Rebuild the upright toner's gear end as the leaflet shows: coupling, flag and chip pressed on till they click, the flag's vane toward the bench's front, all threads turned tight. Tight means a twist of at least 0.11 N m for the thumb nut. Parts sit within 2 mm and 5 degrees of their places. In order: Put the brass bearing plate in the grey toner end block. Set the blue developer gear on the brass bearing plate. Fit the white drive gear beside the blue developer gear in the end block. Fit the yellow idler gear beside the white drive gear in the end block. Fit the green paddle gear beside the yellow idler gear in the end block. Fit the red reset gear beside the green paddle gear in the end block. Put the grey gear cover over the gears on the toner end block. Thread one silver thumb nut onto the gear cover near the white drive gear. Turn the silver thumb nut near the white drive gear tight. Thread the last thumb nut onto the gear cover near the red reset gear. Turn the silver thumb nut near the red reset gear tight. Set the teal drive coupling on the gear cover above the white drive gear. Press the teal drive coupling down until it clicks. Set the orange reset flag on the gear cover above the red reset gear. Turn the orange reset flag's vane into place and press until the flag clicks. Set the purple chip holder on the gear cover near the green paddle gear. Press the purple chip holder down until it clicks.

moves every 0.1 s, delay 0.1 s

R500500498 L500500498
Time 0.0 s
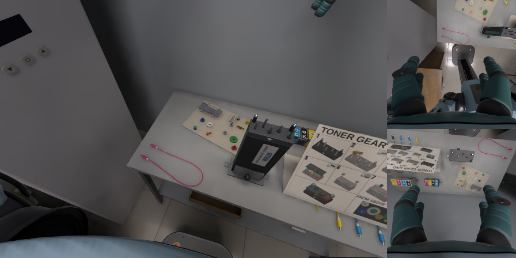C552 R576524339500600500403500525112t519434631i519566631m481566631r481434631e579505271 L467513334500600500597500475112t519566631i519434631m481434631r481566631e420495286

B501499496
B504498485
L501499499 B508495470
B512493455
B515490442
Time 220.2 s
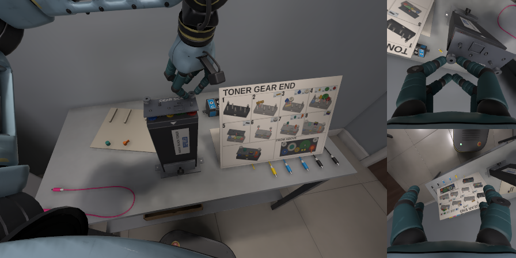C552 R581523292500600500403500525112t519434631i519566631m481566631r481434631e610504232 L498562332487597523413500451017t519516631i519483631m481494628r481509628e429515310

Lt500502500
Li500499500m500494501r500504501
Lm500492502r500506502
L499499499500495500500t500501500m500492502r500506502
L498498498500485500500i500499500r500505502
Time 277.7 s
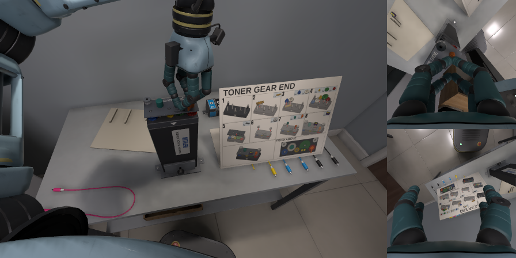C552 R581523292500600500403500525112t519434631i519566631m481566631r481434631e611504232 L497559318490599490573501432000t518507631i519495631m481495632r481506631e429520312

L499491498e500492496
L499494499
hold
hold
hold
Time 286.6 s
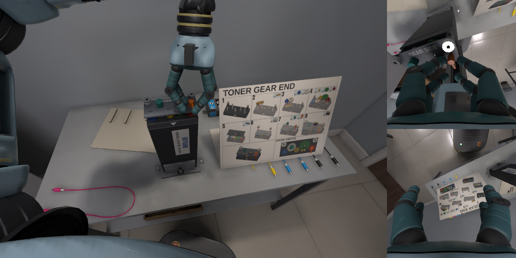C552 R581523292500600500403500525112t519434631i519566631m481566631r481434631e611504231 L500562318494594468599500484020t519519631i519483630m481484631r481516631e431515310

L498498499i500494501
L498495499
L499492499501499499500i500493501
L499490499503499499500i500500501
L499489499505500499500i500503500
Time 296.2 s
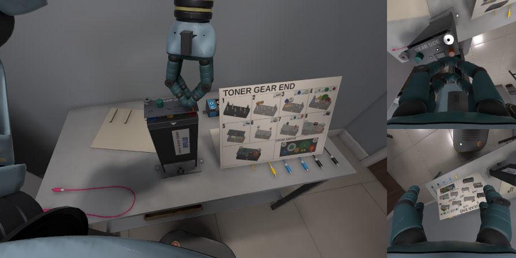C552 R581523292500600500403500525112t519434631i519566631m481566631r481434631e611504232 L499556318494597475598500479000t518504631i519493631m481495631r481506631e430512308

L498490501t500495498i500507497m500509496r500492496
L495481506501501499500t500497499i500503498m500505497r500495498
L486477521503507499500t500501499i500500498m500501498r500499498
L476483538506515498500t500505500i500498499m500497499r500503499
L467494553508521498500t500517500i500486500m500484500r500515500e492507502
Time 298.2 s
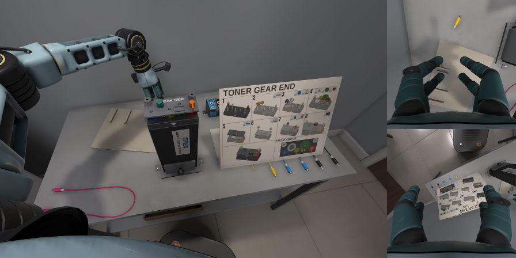C552 R581523292500600500403500525112t519434631i519566631m481566631r481434631e611504231 L463616380521598501514498401030t518523631i519477631m481478631r481522631e416550314

L489547517502512495500
L494534508502506497500
L498519502
L499510500
hold
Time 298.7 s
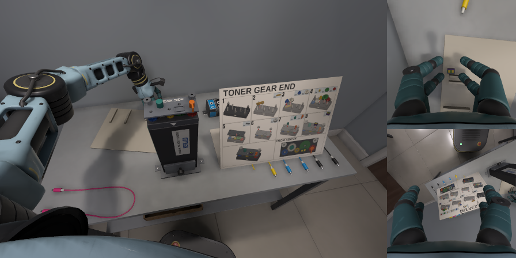C552 R581523292500600500403500525112t519434631i519566631m481566631r481434631e611504231 L460632386528596500499500400030t519523631i519477631m481478631r481522631e422559316

hold
hold
hold
hold
L500507499
L500514499
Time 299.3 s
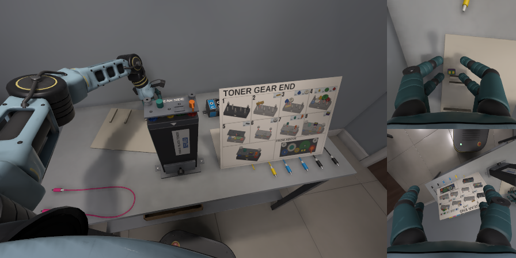C552 R581523292500600500403500525112t519434631i519566631m481566631r481434631e611504231 L460634387528596500499500400030t519523631i519477631m481478631r481522631e423559316

L500519499
L500518499
L500512499
hold
hold
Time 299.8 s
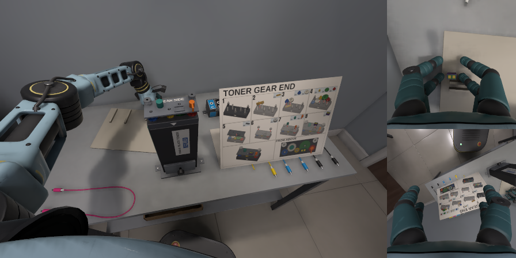C552 R581523292500600500403500525112t519434631i519566631m481566631r481434631e611504231 L460640387528596500499500400030t519523631i519477631m481478631r481522631e426563316

Lt500496500i500506500m500505500r500495500
hold
Lt500496500i500506500m500505500
Lt500496500i500506500m500505500r500495500
Lt500496500i500506500m500505500r500495500
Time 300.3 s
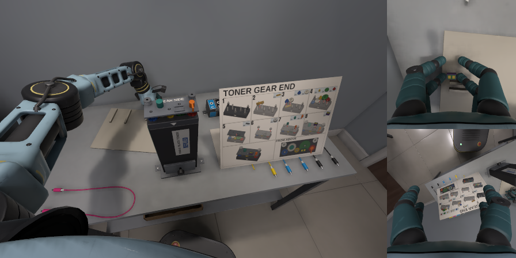C552 R581523292500600500403500525112t519434631i519566631m481566631r481434631e611504231 L460640387528596500499500400018t518518631i519484631m481483631r481518631e426563316

Lt500496500i500506500m500501500r500500501
Lt500496500i500506500m500499500r500501500
Lt500496500i500506499
Lt500496500i500506499
Lt500496501i500505500m500501500
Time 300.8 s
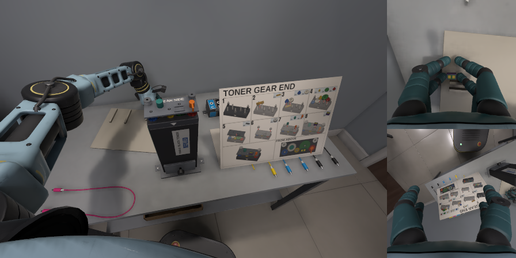C552 R581523292500600500403500525112t519434631i519566631m481566631r481434631e611504231 L460640387528596500499500400005t518512631i519492631m481482631r481518632e426563316

Lt500495500
Lt500495500
Lt500498499i500502499m500503499r500497499
Lt500496497i500507496m500508497r500492497
Lt500497498i500505497m500506498r500494498
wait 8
Lt500498499
hold
hold
Lt500498499
hold
hold
hold
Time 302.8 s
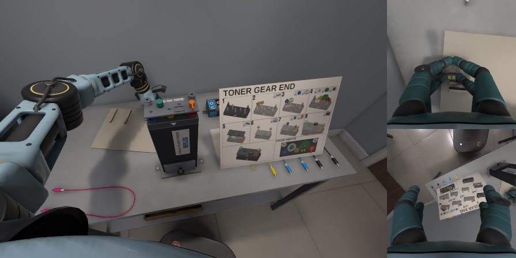C552 R581523292500600500403500525112t519434631i519566631m481566631r481434631e611504231 L460640387528596500499500400000t518508630i519495630m481484631r481517631e426563316

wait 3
Lt500498499
Li500503498
hold
L500499498
L502494495i500503499
L504487492
L509486484
L514491477e481487495
L515499474
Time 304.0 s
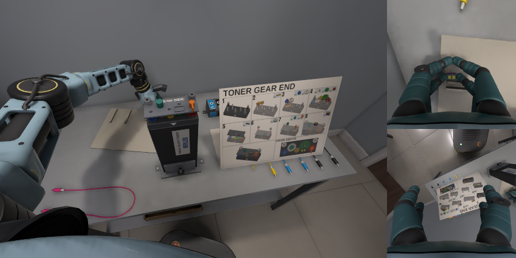C552 R581523292500600500403500525112t519434631i519566631m481566631r481434631e611504231 L462637383527596501499501400000t518508630i519495630m481484631r481517631e420559315

L514503478
L509507485
L505510491
L502509496
hold
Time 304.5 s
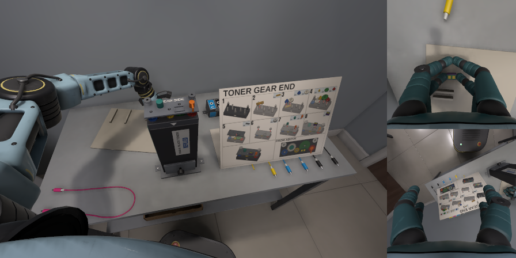C552 R581524292500600500403500525112t519434631i519566631m481566631r481434631e611504231 L466640377528596500499501400000t518508630i519495630m481484631r481517631e417558314

hold
hold
hold
hold
Li500504499
hold
hold
hold
hold
hold
hold
hold
hold
hold
hold
Li500503498
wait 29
Lt500499500i500503499
Lt500503500i500497500m500502499r500498499
Lt500509501i500489501m500498500r500501500
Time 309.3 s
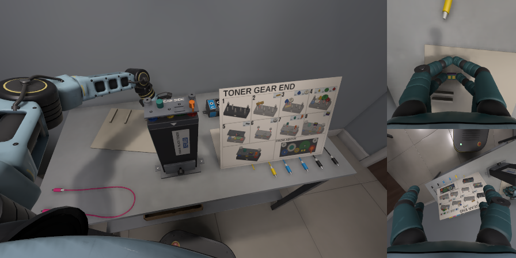C552 R581524292500600500403500525112t519434631i519566631m481566631r481434631e611504231 L466641377528596500499500400000t518509631i519495630m481484631r481517631e417559314

Lt500512500i500484501m500495500r500504500
hold
Lt500505500
Li500497500
hold
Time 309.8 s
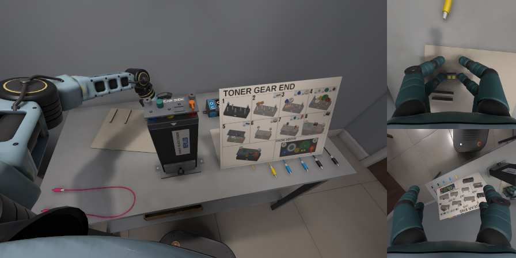C552 R581524292500600500403500525112t519434631i519566631m481566631r481434631e611504231 L466641377528596500499500400026t518521631i519479631m481479631r481521631e417559314

L499497499
L499489499
L498483500500496500500t500499500i500502500m500502500r500499500
L498483501500480498500i500500499m500501500
L497488501501462495500i500502500m500502500
L496494501502448493500i500499500m500499500
